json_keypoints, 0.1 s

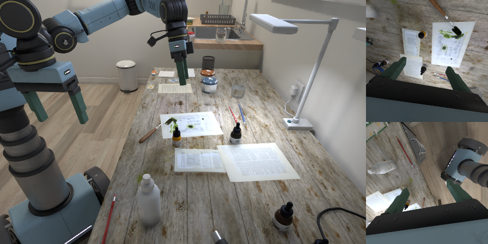R 422 87 1006, 5 5 -100, -80 -59 -7, 95. L 425 478 993, 28 -3 -96, -63 75 -21, 101. Camera 899 -1 1268, -58 59 -56, 70 71 2
{"right": {"points": [415.8, 81.0, 1126.0, 467.8, 121.0, 1010.3, 375.4, 53.1, 1002.4]}, "left": {"points": [391.4, 481.3, 1108.2, 387.7, 523.5, 980.7, 463.3, 432.5, 1005.8]}}

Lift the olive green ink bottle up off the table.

{"right": {"points": [415.5, 87.2, 1126.7, 477.5, 108.9, 1011.9, 369.8, 83.8, 1002.7]}, "left": {"points": [391.4, 502.6, 1086.7, 392.0, 529.3, 955.0, 486.2, 466.9, 998.4]}}
